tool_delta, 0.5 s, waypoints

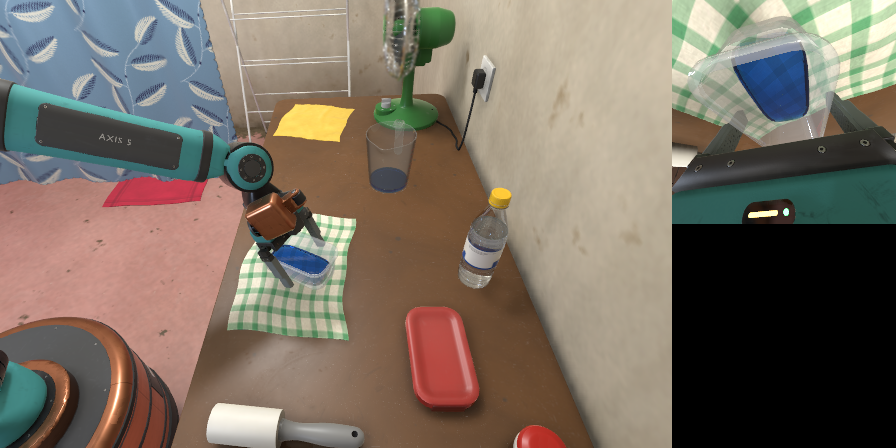R -94 566 481, 38 90 -22, 49 1 87, 110. Camera 601, -4 70 72, 100 5 0

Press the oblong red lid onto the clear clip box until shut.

R481500473500500499501
